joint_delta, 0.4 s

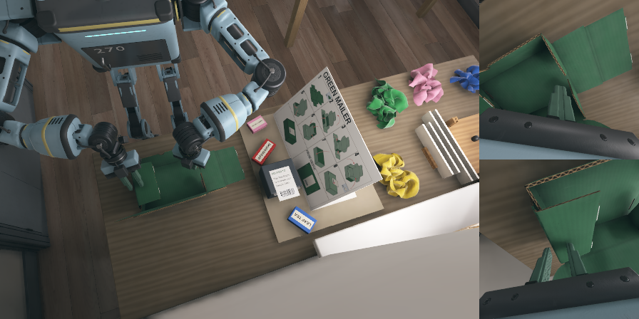R joints 94 29 -89 109 44 -73 80, 524 -50 96, 49 18 -85, -12 98 14, 28. L joints 100 36 -87 103 76 -85 34, 491 154 96, 5 -1 -100, 54 84 2, 0. Torso joints 436. Base. Camera 862 177 1095, -34 13 -93, 20 98 7

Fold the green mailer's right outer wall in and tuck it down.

R498498498495499500499500 L512502502494524494320501 B500500500
